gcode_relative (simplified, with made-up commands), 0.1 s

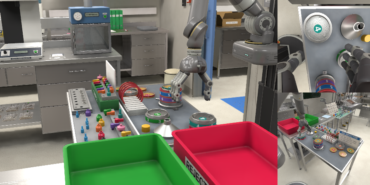R 518 289 119, 5 9 -99, 100 0 5, 117, tips 0 -71 176, 30 70 178, 0 69 178, -30 70 178. Base. Camera 962 1497 539, -17 -94 -30, -98 18 -1

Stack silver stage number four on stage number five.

G91 G1 X-5.4 Y19.4 Z-6.4 A-1.7 B0.9 C1.3 S119.0
